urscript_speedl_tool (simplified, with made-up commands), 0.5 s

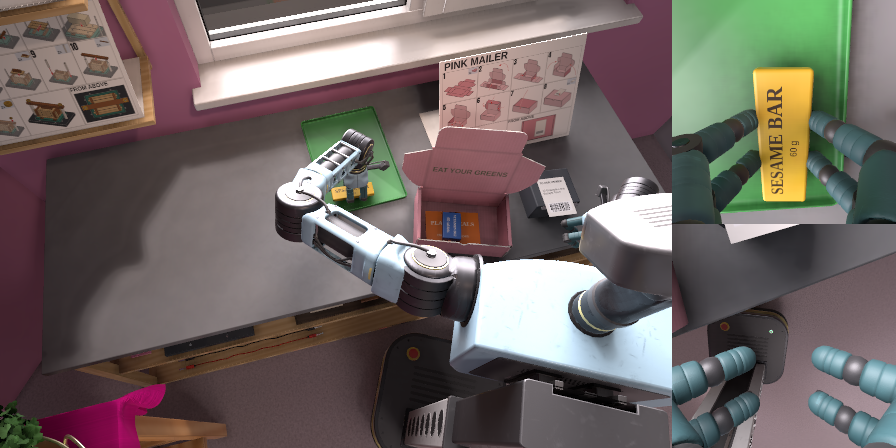R 594 1039 430, 0 100 0, 99 0 -10, 34, tips 19 -25 109, 19 25 110, -19 25 110, -19 -25 110. L 41 1147 635, 0 100 0, 15 0 -99, 34, tips 19 25 130, 19 -25 131, -19 -25 131, -19 25 131. Base. Camera 1956, -1 91 42, 100 1 0

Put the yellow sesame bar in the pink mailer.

right: speedl(in_tool([0.000, 0.000, 0.000, 0.00, 0.00, 0.00]), a=5)
right: rq_move(177)
right: set_thumb([0.000, 0.000, 0.000])
right: set_index([0.000, 0.000, 0.000])
right: set_middle([0.000, 0.000, 0.000])
right: set_ring([0.000, 0.000, 0.000])
left: speedl(in_tool([0.000, 0.002, -0.079, 0.00, 0.00, 0.00]), a=5)
left: rq_move(213)
left: set_thumb([0.000, 0.000, 0.000])
left: set_index([0.000, 0.000, 0.000])
left: set_middle([0.000, 0.000, 0.000])
left: set_ring([0.000, 0.000, 0.000])
set_base([0.000, 0.000, 0.000])
